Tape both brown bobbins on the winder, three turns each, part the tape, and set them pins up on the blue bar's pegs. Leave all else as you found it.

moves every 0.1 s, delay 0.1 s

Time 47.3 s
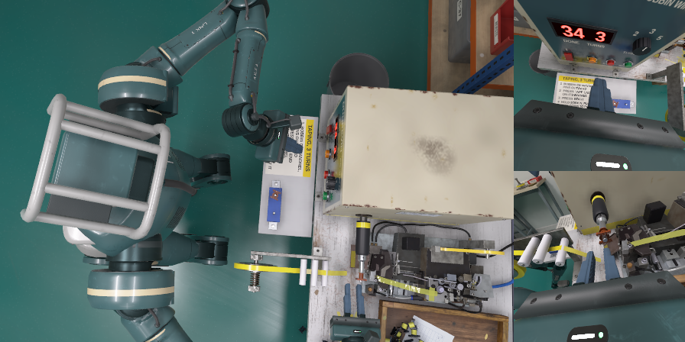C581 R554789224506540591600500494012e477763162 L520765303561578488481500402000e490737383

R479525508499500500500
R483521511
R488516513
R494509515
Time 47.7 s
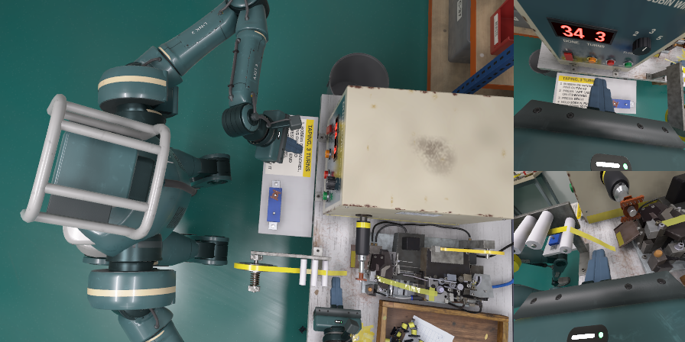C581 R546799228506542591600499493000e471765158 L520765303561578488481500402000e490738383

R499504515
R503497511
R506492504
R508487500
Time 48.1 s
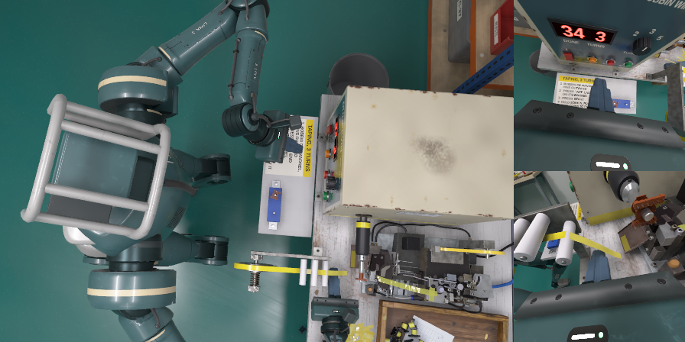C581 R546799233506542591600499494000e471767159 L520765303561578488481500402000e490738383

R509484499 L501501499
R507484500 L503506494500500499500
R506486500 L506512488500500498500
R505490499 L508515485499501497500
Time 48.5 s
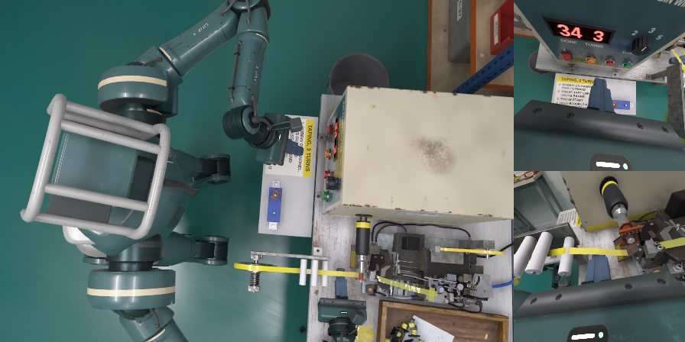C581 R549793233506542591600500494000e474765160 L521767302562577488481501402000e491738382

R503492499 L509517483499501496500
R501493500 L510517482499501496500
R500494500 L510518482499501496500
R500496500 L509517483499501496500
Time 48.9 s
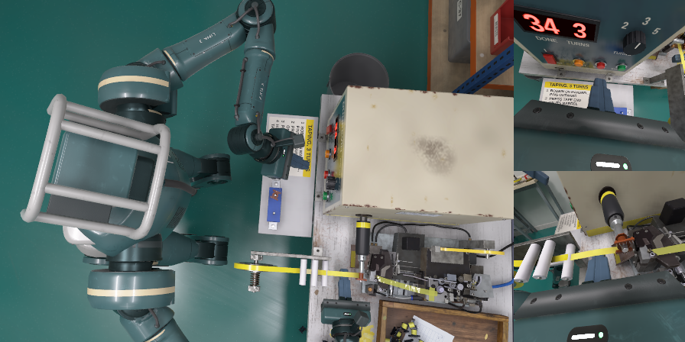C581 R550790232506542591600500494000e475764160 L525774294566574487480500402000e495743376

R500497500 L509517482499501496500
R500498500 L510517482499500496500
R500499500 L510518482499500497500
R500504499 L509517482500501497500
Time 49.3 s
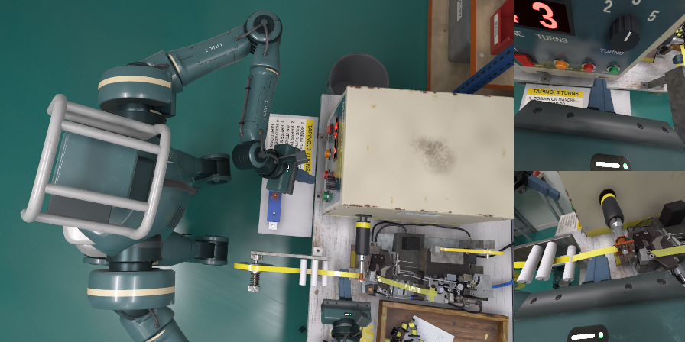C581 R550789233506542591600500494000e475763160 L530782286570570485479500402000e499748370

R500508496 L509516483500501496500e506506486
R500506487e497498497 L507514486499501497500e503506488
R501499479501500500500 L505510490499501498500
R509491480503500499500 L503506494
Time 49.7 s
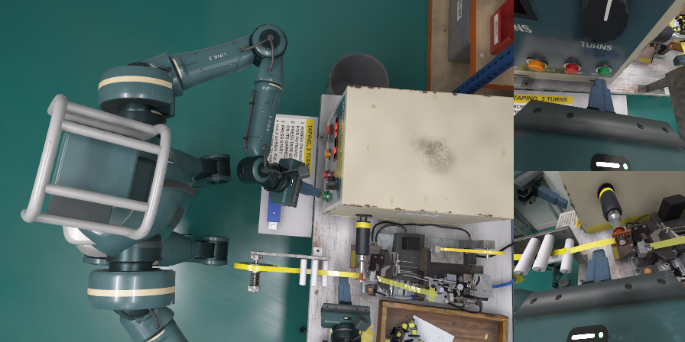C581 R550790229506542591600499493000e474763160 L533788280573566484478500403000e501752364

R517486485504500498500
R520483490505500498500 L500500500
R517485494505500498500
R510491497
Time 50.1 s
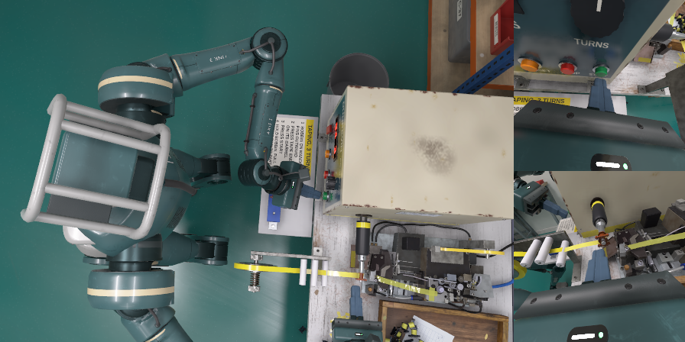C581 R557784222507535593600497493000e478763162 L534789279573566483477500403000e501753362

hold
hold
hold
R500501500500500500540 L505499500
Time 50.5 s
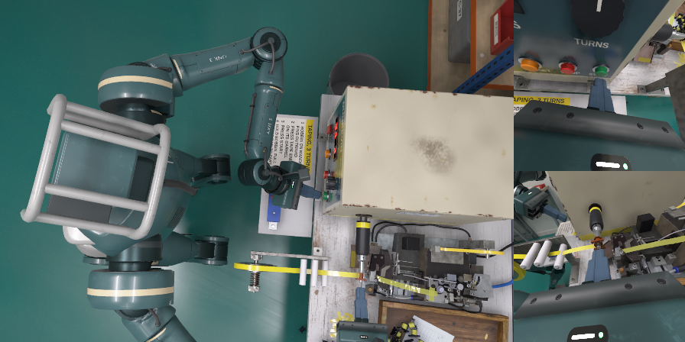C581 R559783222507534594600497493000e480762164 L534789279573566483477500403000e501753362

L510498499
L510499499
L508499499
L506499499
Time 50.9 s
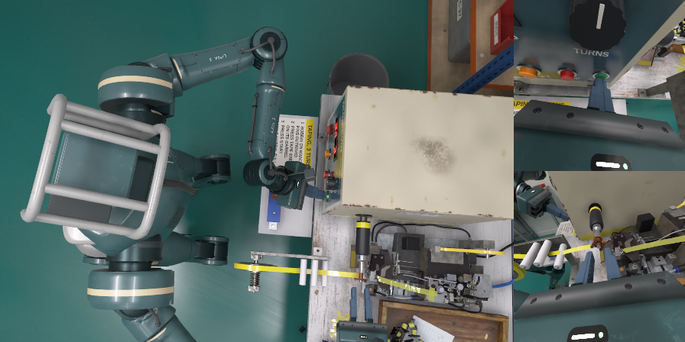C581 R559783222507534594600497493025e480762164 L536789278573566483477500403000e501753362

L505499499
L498499500
R501500500 L491498499
L485491496500500501500
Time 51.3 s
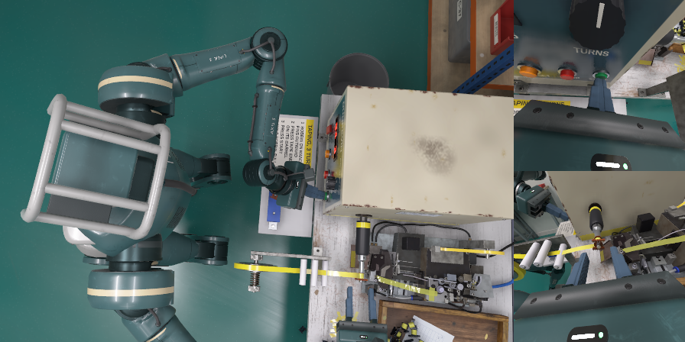C581 R559783222507534594600497493040e480762164 L536789278573567483477500403000e501753362

L483483490501500505500e506489488
L485480480501502509500e508485478
L488480471500503511500e509485474
L491482467500504512500
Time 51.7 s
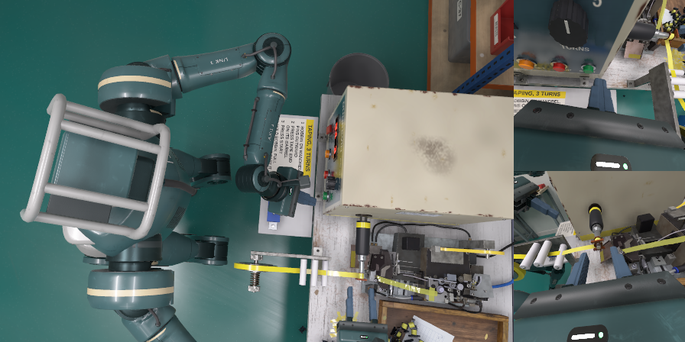C581 R559783222507534594600497493040e480762164 L529782272566573483476499403000e504749357

L495483465500505512500
L501486464500505510500
L506489463499505509500
L511491464499505509500
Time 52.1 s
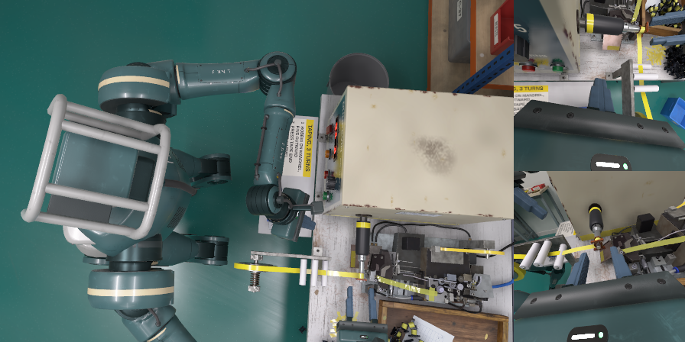C581 R559783222507534594600497493040e480763164 L528775256552583479470495405000e507745343

L515493465499505508500
R501500504 L516494467499505507500
R501501508 L515495469499504506500
R501501511 L513496474498504505500
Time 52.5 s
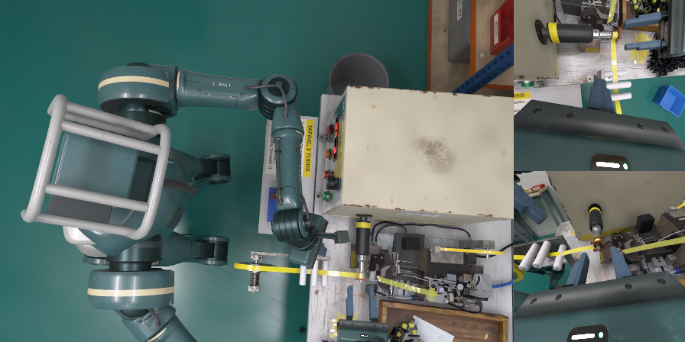C581 R559783223507534594600497493040e480763164 L535772241540588475464490407000e507743329

R501500511501500500500 L510497481499503503500
R501500510 L505498490
R501500508 L501499497499500500500
R500500505 L501500500499500500500
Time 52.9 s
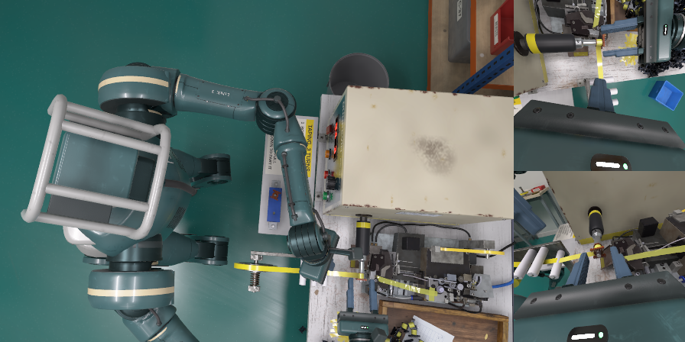C581 R560783228507533594600497493040e481763165 L538770234535590473461487409000e506742320

R500500502
L500500500
hold
R500500501500500500493 L501500500
L505503498500501500500
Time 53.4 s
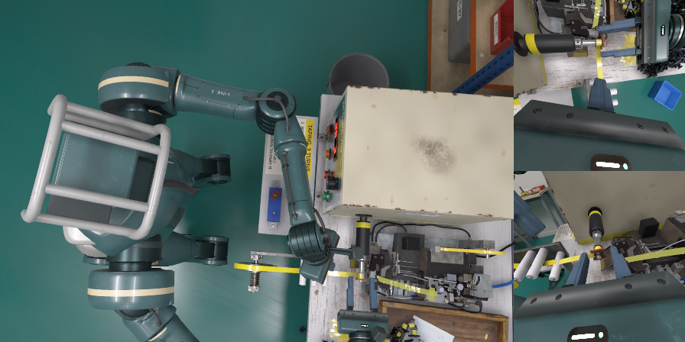C581 R560783228507533594600497493040e481764165 L538771234535589472461487409000e506742321

L509507495
R501500501500500499493 L512509494499501501500
L512509494499502501500
R501500501500501500493 L511509494499502501500e499500494
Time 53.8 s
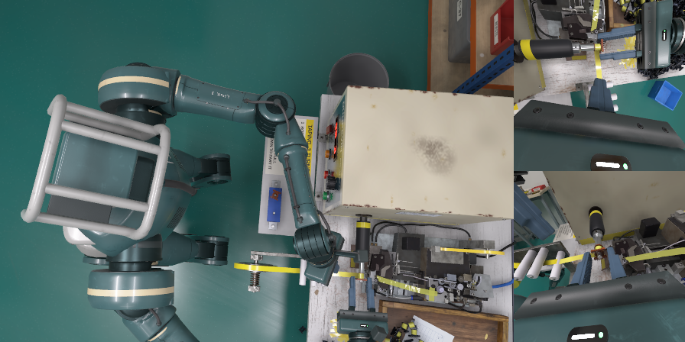C581 R559783228507533594600496494027e481764165 L542773233534590471460486409000e505743319

L510509495
R501500501500500500493 L510510495500501500500
L508512496
R501500501500501500493 L506512497499501500500
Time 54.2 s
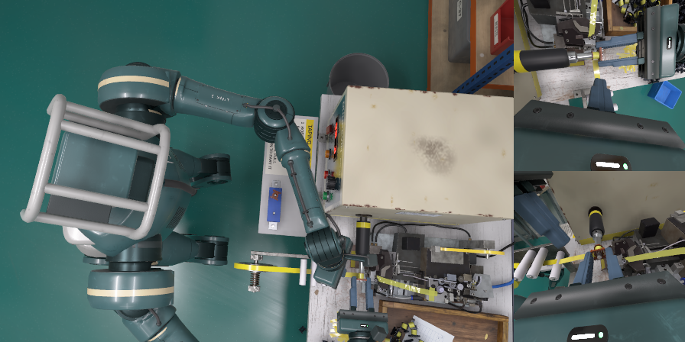C581 R559783228507534594600497494024e481763165 L546777230532590470458485410000e505744316

L504512499
L502513499
L501512500
L500512500
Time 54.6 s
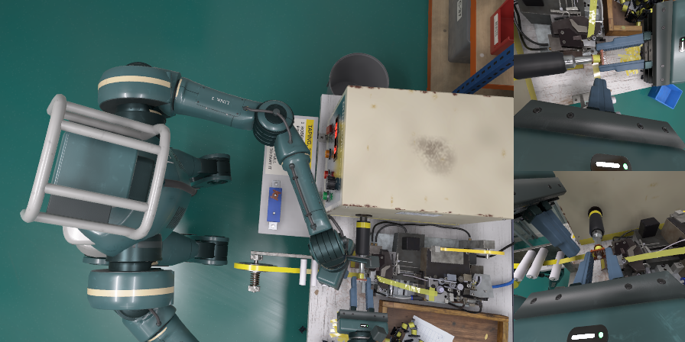C581 R559783228507534594600497493023e481763165 L548782229532590469458484411000e504747315

L500513500500500501500
L500513500
L500510501
L500507501
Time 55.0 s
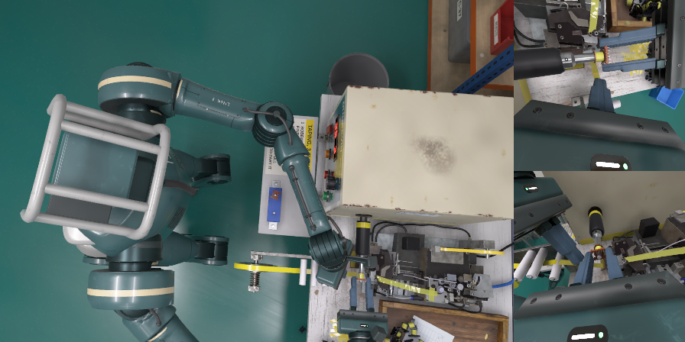C581 R560783228508534594600497493023e481763165 L548788229531590469458484411000e504750315

hold
hold
hold
hold
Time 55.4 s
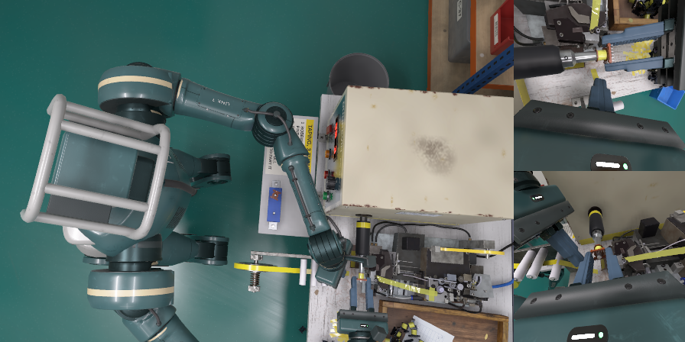C581 R560783228508534594600497493023e481763165 L548789229531590469458484411000e504751316

hold
hold
L501497500
R500500499 L501485500
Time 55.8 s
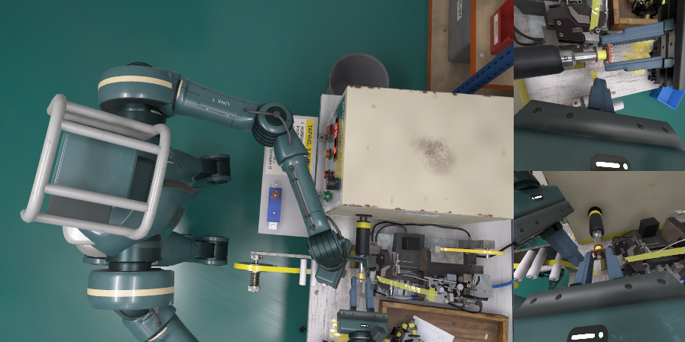C581 R560783228508534594600497493023e481763165 L548789229531590469458484411000e504751316

R500500496 L498472501
R500500491 L488464505501499499500
R499499485500500500500 L477462510502498499500e504479512
R497497479499499499500 L467466518503497499500e505481519
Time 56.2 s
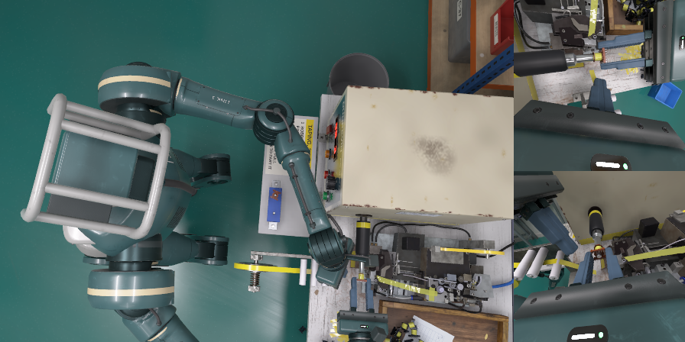C581 R559783227507533594600497493024e481763165 L546779230532590470458485410000e505746316

R495493476497498498500 L461474525504496500500e504486521
R491484479494496497500 L461483533505495500500e504491524
R487479485491494495500 L463491540506494501500e503494527
R484474490488492493500 L464494543506494501500e502493528
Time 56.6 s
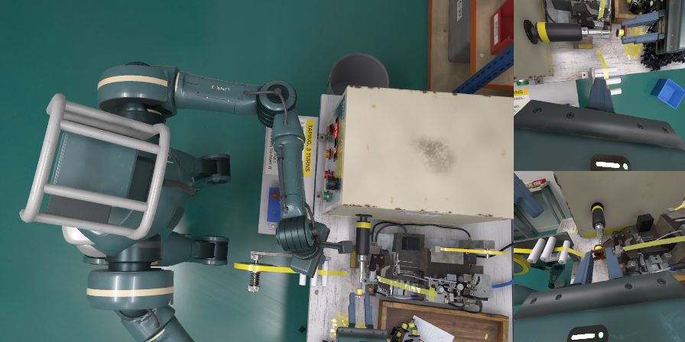C581 R557780218506537593600494497024e479760162 L530767241535591477463490408000e507739325

R481475493486491493500 L464497545507494501500e500484530
R478477500486490493500 L469496547506494501500e497473535
R475484509487490493500 L475497550505495500500e494473541
R473490516487491493500 L484498553503495500500e490476548
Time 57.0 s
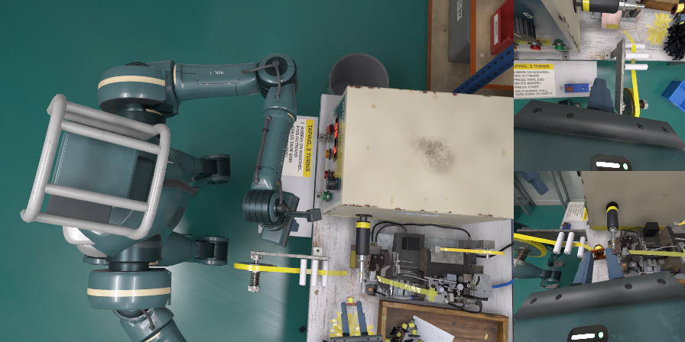C581 R549769215499555584598483512024e476752158 L515765260536592488472498404000e506732339

R470493521486491492500 L492499556501495499500e487487553
R469494524486491492500 L497499557500495499500e484498555
R470494524487491492500 L499500557500496499500
R471494524487491492500 L499500557500496499500
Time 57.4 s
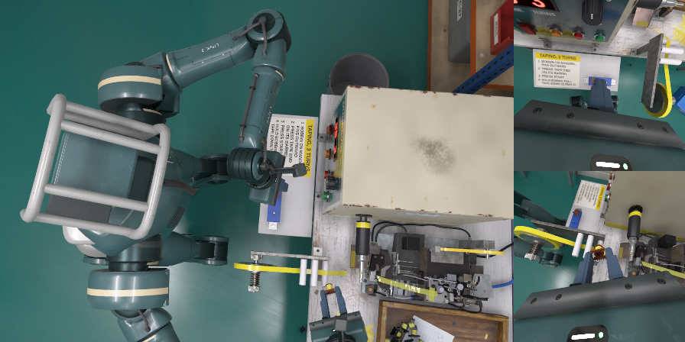C581 R536766223497571570593476529024e472748155 L511764284539592492479500402000e501726361

R471494524487491492500 L499500557501496498500
R473497525487491493500 L499499556501496498500
R476501526486491493500e514490508 L499499556500496499500
R480505528486491493500e518490512 L500499553500496499500
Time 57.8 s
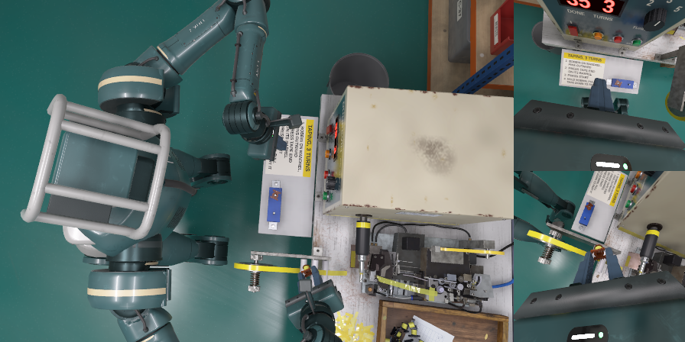C581 R523763234498584554584472546024e473744156 L510764309542591494484501401000e488731385

R483509530487491492500e522491517 L500499549500496498500
R487514531487491492500e526492522 L499500538500497498500
R489516532487491492500 L499500528501498499500
R490516532487491492500 L500499515501498500500
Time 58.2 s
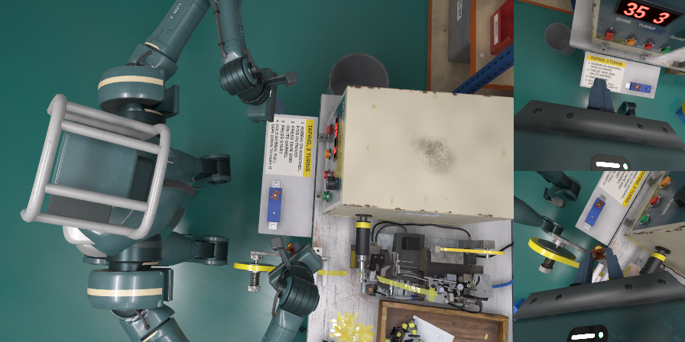C581 R516768247503594535573474563024e483740163 L509764329544590496489500401000e469735402

R490516532486491492500
R490518530486491492500
R491520527487491492500
R492524522487492492500
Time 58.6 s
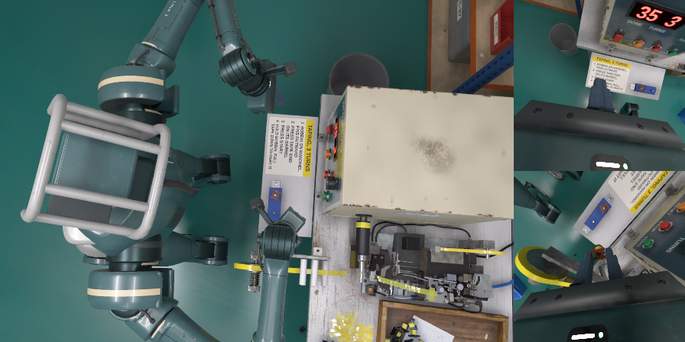C581 R511775261512598516561480577024e496737178 L509763333544590497491501400000e465736404

R495529516487492492500
R497534510487491492500
R498536506487491493500
R498536503489492494500
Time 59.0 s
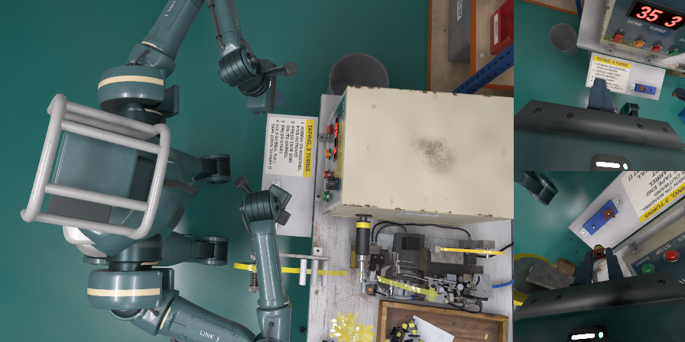C581 R508788268523597498548490587024e503737194 L509763333544590497491501400000e465736404

R499535502491494495500
R499530501495497497500
R500523500
R500513500
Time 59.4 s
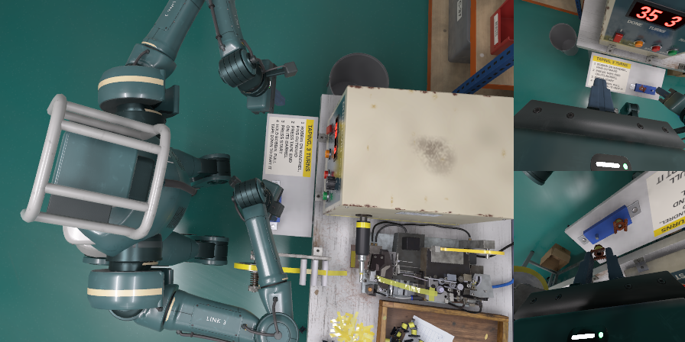C581 R508803269531594488540499592024e506743202 L509763333544590497491501400000e465736404

R500505500500500500500
hold
R500500500
hold
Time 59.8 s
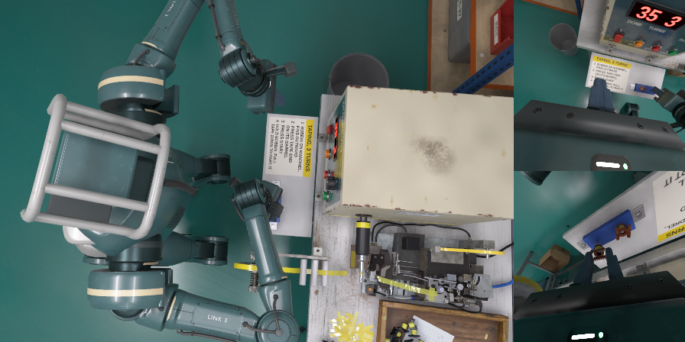C581 R508806269531594488539499592024e506745202 L509763333544590497491501400000e465736404

hold
R500501500
R500503499
R500505499
R499505500
R499505500
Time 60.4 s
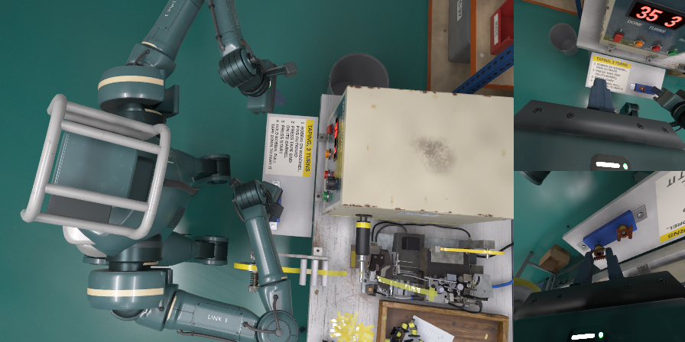C581 R508808269531594488540499592024e506745202 L509763333544590497491501400000e465736404

R500505500
R500505500
R500505500
R500506500
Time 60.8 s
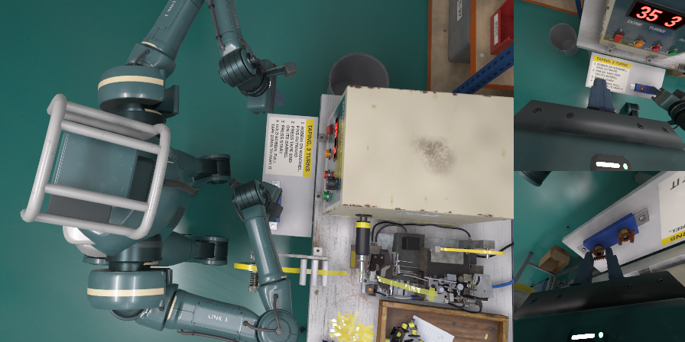C581 R508810269531594488539499592024e506746202 L509763333544590497491501400000e465736404

R500505500
R500505500
R500505500
R500500500
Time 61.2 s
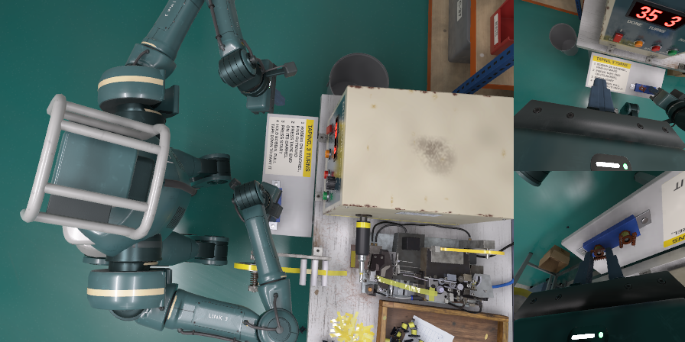C581 R508811269531594488540499592024e506747203 L509763333544590497491501400000e465736404

hold
hold
hold
hold
R500500500500500500513 L500500500500500500530
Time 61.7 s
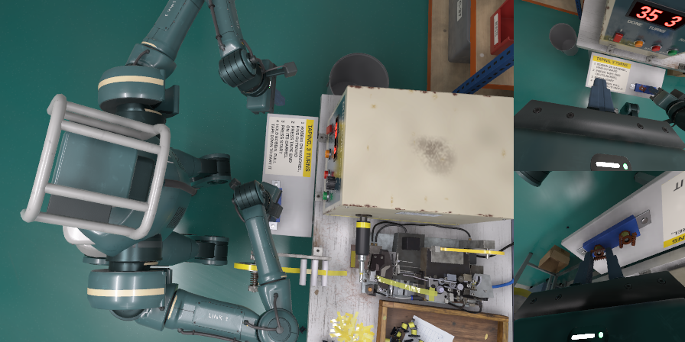C581 R508811269531594488539499592024e506747203 L509763333544590497491501400000e465736404

hold
hold
hold
hold
